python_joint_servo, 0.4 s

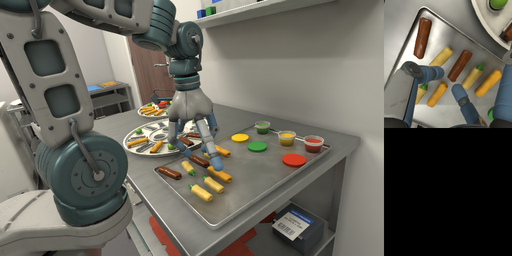R joints 37 -49 -9 127 -1 63 25, 448 -43 62, -1 1 -100, 98 -22 -1, 25, tips 0 -22 158, 124 0 138, 0 22 158, -124 0 138. Torso joints 469. Base. Camera 187 -472 320, 48 80 -37, 82 -56 -14
arm.servo_j([0.649, -0.856, -0.163, 2.218, -0.018, 1.092, 0.444])
arm.gripper.move(0.025)
arm.move_thumb(0.000, -0.022, 0.158)
arm.move_index(0.124, 0.000, 0.138)
arm.move_middle(0.000, 0.022, 0.158)
arm.move_ring(-0.124, 0.000, 0.138)
torso.move(0.469)
base.move(0.000, 0.000, 0.000)

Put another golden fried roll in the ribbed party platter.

arm.servo_j([0.785, -0.814, -0.063, 2.175, -0.002, 1.034, 0.036])
arm.move_thumb(0.000, -0.021, 0.158)
